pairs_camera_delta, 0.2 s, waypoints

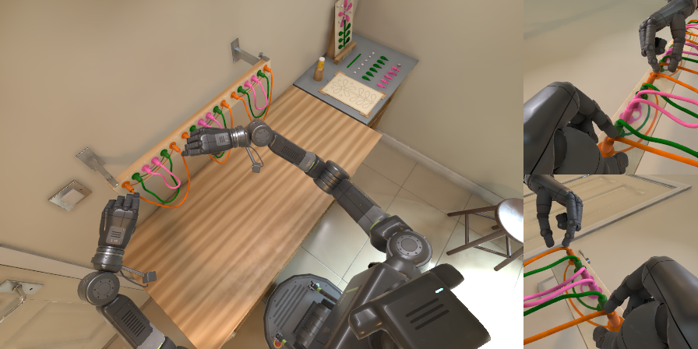R -219 -63 770, -87 19 46, -45 10 -89, 8, tips 16 30 124, 15 63 126, 7 43 72, -10 41 64, -22 40 58. L -348 72 700, -19 -53 83, -41 81 42, 9, tips 15 -30 124, 16 -64 125, 6 -44 72, -10 -40 65, -22 -39 59. Base. Camera 1100, -2 -48 -88

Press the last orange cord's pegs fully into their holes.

R: position x=-7 y=-6 z=+2 grip=+1 thumb thumb_x=+0 thumb_y=+0 thumb_z=+0 index index_x=+0 index_y=-1 index_z=+0 middle middle_x=-1 middle_y=+0 middle_z=+1 ring ring_x=+0 ring_y=+0 ring_z=+2 little little_x=+0 little_y=+0 little_z=+1 | L: position x=-8 y=-6 z=+2 rotation rx=+0.0 ry=+0.0 rz=-0.1 thumb thumb_x=+0 thumb_y=+0 thumb_z=+0 index index_x=+0 index_y=+0 index_z=+0 middle middle_x=+0 middle_y=+0 middle_z=+1 ring ring_x=+0 ring_y=+0 ring_z=+0 little little_x=+0 little_y=+0 little_z=+1
